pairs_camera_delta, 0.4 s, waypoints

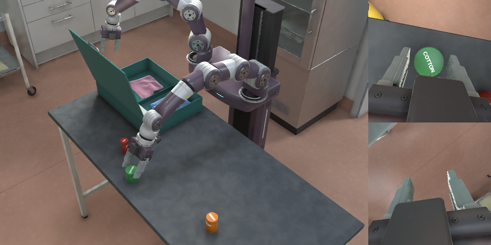R -385 -377 2219, -21 77 61, -95 0 -32, 60. L -205 184 1689, -41 86 31, -63 -51 58, 66. Base. Camera 1317, 0 -75 -66

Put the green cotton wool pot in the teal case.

R: position x=+0 y=+0 z=+0 rotation rx=+0.1 ry=-0.1 rz=+0.1 | L: position x=-4 y=+11 z=+5 rotation rx=-0.2 ry=+0.4 rz=+0.2 | base forward=+0 left=+0 turn_left=+0.0
